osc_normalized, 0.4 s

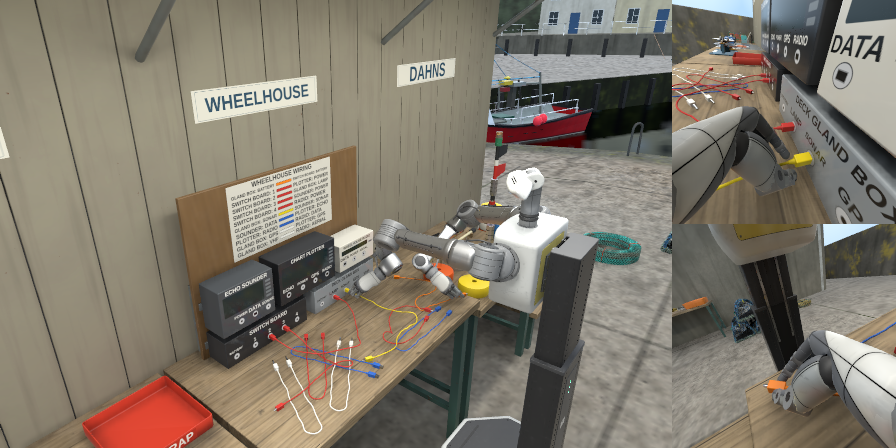R 362 -159 37, -49 -56 -67, -75 66 0, 3, tips 16 36 134, 18 61 135, 7 49 68, -11 46 60. L 748 148 45, 64 1 -76, 1 -100 0, 9, tips 15 -31 134, 17 -65 136, 6 -47 80, -11 -43 71. Base. Camera -483 1583 1168, 63 -68 -38, -74 -67 -3

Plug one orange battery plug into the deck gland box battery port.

[0.000, 0.000, 0.000, 0.000, 0.000, 0.000, 1.00, 0.000, 0.000, 0.000, 0.000, 0.000, 0.000, 0.000, 0.000, 0.000, 0.000, 0.000, 0.000, -0.002, 0.000, 0.000, 0.000, 0.000, 0.000, 0.89, 0.000, 0.000, 0.000, 0.001, 0.034, 0.002, 0.000, 0.000, 0.000, 0.000, 0.000, 0.000, 0.000, 0.000, 0.000]
